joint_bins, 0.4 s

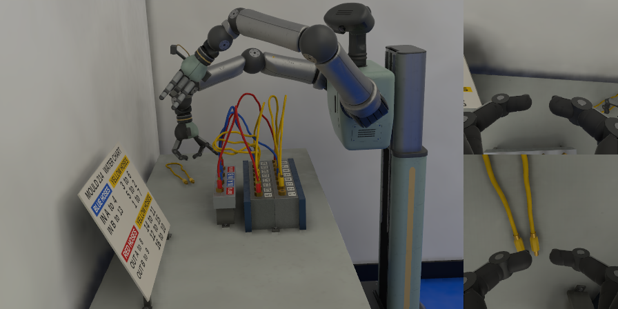R joints 109 4 -130 52 -70 44 -59, 667 -110 80, -8 8 -99, -96 -29 5, 17, tips 0 -18 129, 23 102 129, 0 17 131, -23 102 129. L joints 145 41 -118 96 -62 9 -122, 677 223 402, 70 -12 -70, -5 -99 12, 17, tips 0 18 129, 23 -102 129, 0 -17 131, -23 -102 130. Torso joints 621. Base. Camera 459 1930 726, 2 -95 -30, -100 -1 -5

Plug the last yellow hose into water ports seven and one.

109 120 122 113 141 124 127 34 128 128 128 128 128 128 128 128 128 128 128 128 128 128 128 128 128 128 128 35 128 128 128 128 128 128 128 128 128 128 128 128 128 128 128 128
